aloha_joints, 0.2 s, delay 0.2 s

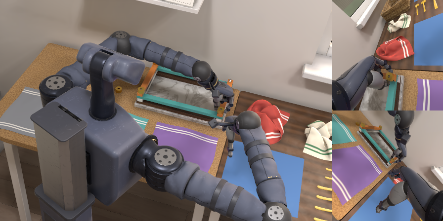R joints 92 83 -78 133 -86 63 -170, 405 -245 932, 0 0 -100, 74 67 0, 96, tips 15 -12 123, 21 106 124, 4 106 125, -13 107 122, -28 104 102. L joints 93 9 -94 83 66 -61 51, 582 -105 870, 0 0 -100, -85 53 0, 3, tips 3 -35 124, 28 -61 125, 7 -44 71, -10 -41 64, -21 -41 57. Torso joints 564. Base. Camera -674 -733 2144, 59 42 -69, 63 -77 8
[1.631, 0.155, -1.648, 1.457, 1.153, -1.056, 0.885, 0.03, 0.003, -0.035, 0.124, 0.028, -0.061, 0.125, 0.007, -0.044, 0.071, -0.010, -0.041, 0.064, -0.021, -0.041, 0.057, 1.606, 1.445, -1.363, 2.320, -1.508, 1.107, -2.966, 1.00, 0.015, -0.012, 0.123, 0.021, 0.106, 0.124, 0.004, 0.106, 0.125, -0.013, 0.107, 0.122, -0.028, 0.104, 0.102, 0.564, 0.000, 0.000, 0.000]

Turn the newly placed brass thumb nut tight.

[1.631, 0.156, -1.648, 1.457, 1.153, -1.055, 0.884, 0.07, -0.003, -0.030, 0.124, 0.031, -0.063, 0.126, 0.007, -0.044, 0.070, -0.010, -0.041, 0.064, -0.021, -0.041, 0.057, 1.606, 1.445, -1.363, 2.320, -1.508, 1.108, -2.965, 1.00, 0.015, -0.012, 0.123, 0.021, 0.106, 0.124, 0.004, 0.106, 0.125, -0.013, 0.107, 0.122, -0.028, 0.104, 0.102, 0.564, 0.000, 0.000, 0.000]
